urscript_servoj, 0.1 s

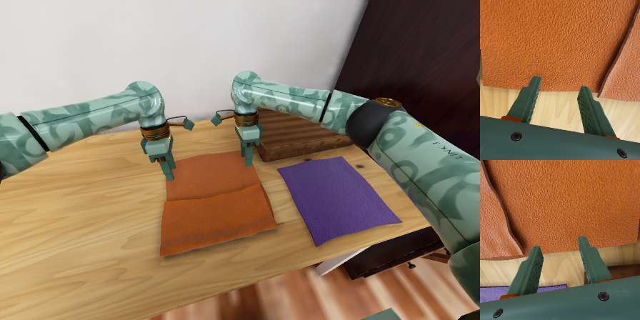R joints 99 23 -86 70 133 -118 -2, 586 -138 840, -20 2 -98, 98 -1 -20, 45. L joints 105 15 -99 64 137 -109 -8, 591 100 838, -19 0 -98, -98 2 19, 48. Torso joints 204. Base. Head -14 46. Camera 206 -20 1238, 68 -17 -72, -25 -97 0
servoj([1.7206, 0.3930, -1.5083, 1.2175, 2.3263, -2.0617, -0.0304]) # right
rq_move(150) # right
servoj([1.8344, 0.2650, -1.7286, 1.1191, 2.3979, -1.8948, -0.1420]) # left
rq_move(145) # left
set_torso([0.204])
set_base([0.000, 0.000, 0.0000])
set_head([-0.2499, 0.7988])

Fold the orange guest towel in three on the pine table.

servoj([1.7021, 0.3231, -1.4630, 1.0599, 2.1777, -2.0060, -0.1577]) # right
servoj([1.8088, 0.1995, -1.6949, 0.9572, 2.2863, -1.8561, -0.2569]) # left
rq_move(152) # left
set_head([-0.2476, 0.7988])
